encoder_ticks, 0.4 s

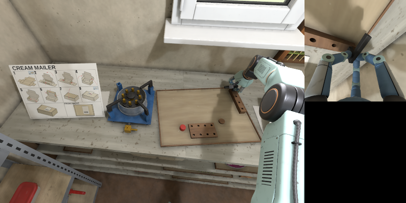R joints 4 64 46 6 42 -29, 769 -39 895, 38 3 -93, 86 36 36, 9, tips 0 -19 146, 7 7 142, -6 7 142. Torso joints 302. Base. Camera 40 234 1545, 56 20 -81, 33 -94 0
2092,2774,2573,2112,2529,1723,9,0,-19,146,7,7,142,-6,7,142,302,0,0,2048

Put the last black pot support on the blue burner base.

2092,2761,2574,2112,2538,1724,0,0,-3,139,-1,-1,136,3,-1,136,302,0,0,2048
